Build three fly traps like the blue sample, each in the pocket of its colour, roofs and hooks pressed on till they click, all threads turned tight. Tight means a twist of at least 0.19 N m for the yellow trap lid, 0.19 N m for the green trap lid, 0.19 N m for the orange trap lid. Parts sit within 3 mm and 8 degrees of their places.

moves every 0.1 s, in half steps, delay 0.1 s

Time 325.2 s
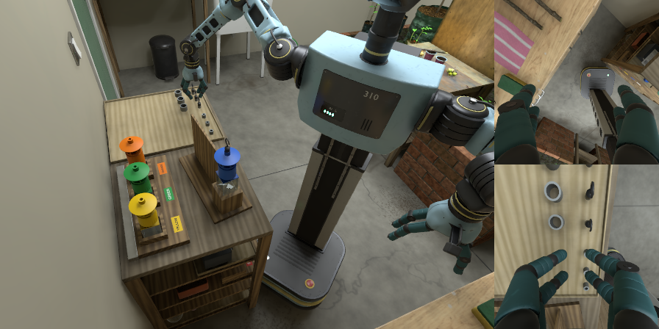C547 R452692531500600499593500536025t518479631i519520631m481520631r481479631e505585510 L601639323500600500416500555112t519566631i519434631m481434631r481566631e674602333

R522530546
R513526527
R507524514
R504520506
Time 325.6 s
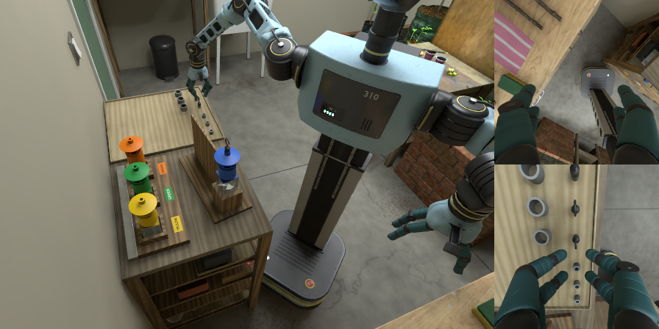C547 R456697538500600499593500536025t518479631i519520631m481520631r481479631e507591513 L601639323500600500416500555112t519566631i519434631m481434631r481566631e674602333

hold
R502506501
hold
hold
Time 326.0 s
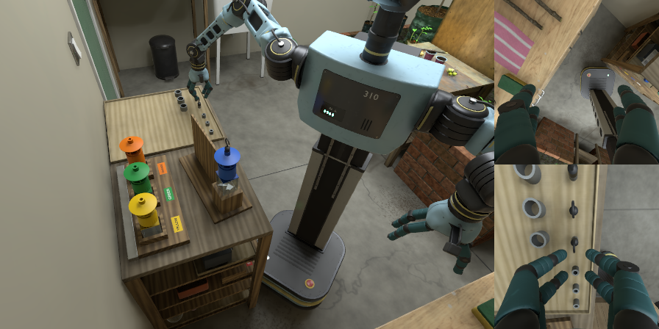C547 R456699539500600500593500536025t518479631i519520631m481520631r481479631e506593513 L601639323500600500416500555112t519566631i519434631m481434631r481566631e674602333

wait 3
R501500498
hold
hold
R497516497
R495534496500498500500
R495556496e487548501
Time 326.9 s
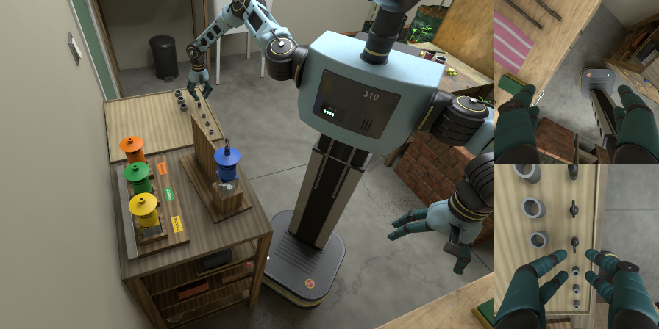C547 R455700539500600500593500536025t518479631i519520631m481520631r481479631e506593513 L601639323500600500416500555112t519566631i519434631m481434631r481566631e674602333

R496566498
R499564497
R501552498t500505500i500495500m500496500r500504500
R501534498
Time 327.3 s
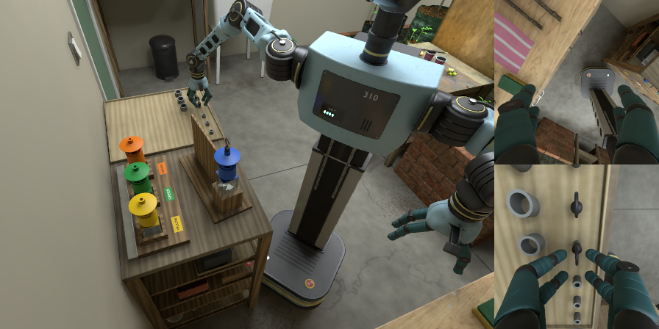C547 R455710538500600500593500536025t518479631i519520631m481520631r481479631e503601513 L601639323500600500416500555112t519566631i519434631m481434631r481566631e674602333

R500520500t500505500i500495500r500504500
Rt500505500i500495500m500496500r500504500
Rt500505500i500495500m500496500r500504500
R503500499t500505500i500499500r500504500
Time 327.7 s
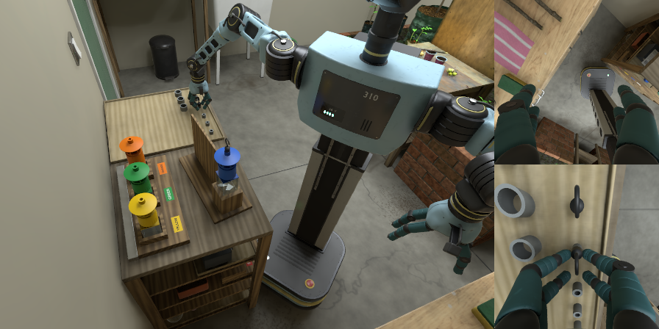C547 R455714538500600500593500536013t518486631i519515631m481516631r481484631e502605512 L601639323500600500416500555112t519566631i519434631m481434631r481566631e674602333

Rt500499500m500496501r500504501
Ri500500499m500496500r500504500
Rm500496500r500505500
Rm500495500r500506500
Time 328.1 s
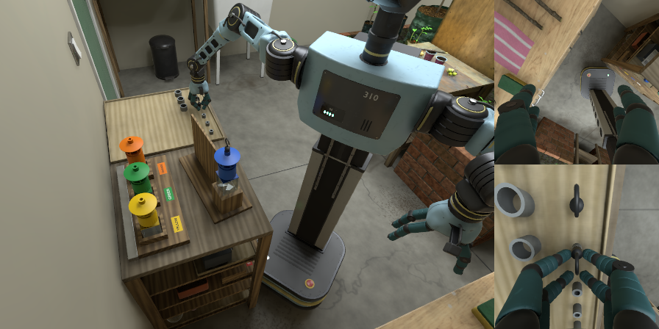C547 R455714538500600500593500537014t518485631i519516631m481511631r481488631e502604512 L601639323500600500416500555112t519566631i519434631m481434631r481566631e674603333

Rm500495500r500505500
Rm500495500r500505500
Rt500504499i500495499m500495498r500505498
Rt500512495i500483493m500485492r500516491
